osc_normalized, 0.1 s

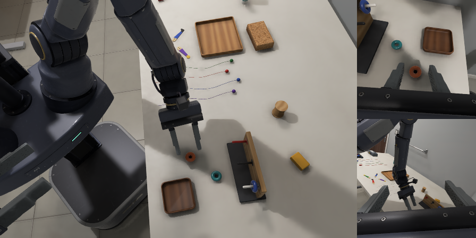R 377 -1 343, 1 100 -7, 91 2 41, 110. L 446 261 51, 62 -39 -68, -54 -84 0, 48. Camera 650 107 711, -38 27 -88, 71 70 -10

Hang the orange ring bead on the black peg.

[-0.002, -0.001, 0.001, 0.000, 0.000, 0.000, -1.00, 0.018, -0.013, -0.046, 0.000, 0.000, 0.000, 0.13]
